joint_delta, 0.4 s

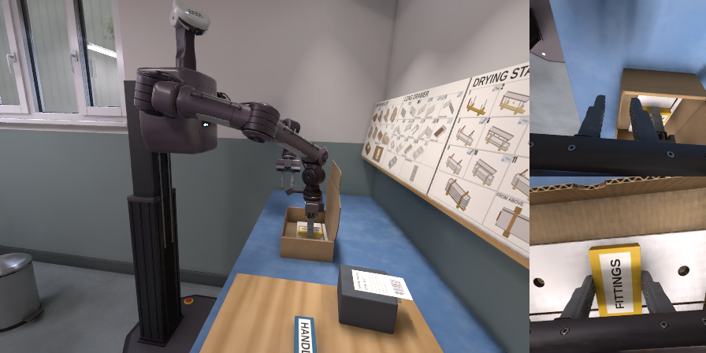R joints 78 -2 -110 54 -67 1 147, 527 16 37, 0 0 -100, -1 100 0, 54. L joints 60 69 -72 112 -69 6 40, 417 209 149, 0 -42 -91, 100 0 0, 30. Torso joints 778. Base. Camera 497 -876 437, -16 96 -22, 98 17 3

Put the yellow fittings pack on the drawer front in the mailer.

R494495497488503500495514 L500500500499500501499500 B500500500
